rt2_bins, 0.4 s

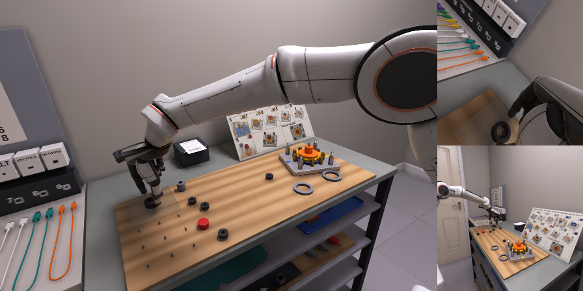R 771 232 855, 0 0 -100, 100 9 0, 35, tips 21 27 177, 21 105 178, 9 62 105, -14 58 94, -30 56 85. Base. Camera 187 414 1257, 71 -56 -42, -65 -76 -8

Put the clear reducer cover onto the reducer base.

0 129 128 116 128 128 128 190 128 128 128 128 128 128 128 128 128 128 128 128 128 128 128 128 128 128
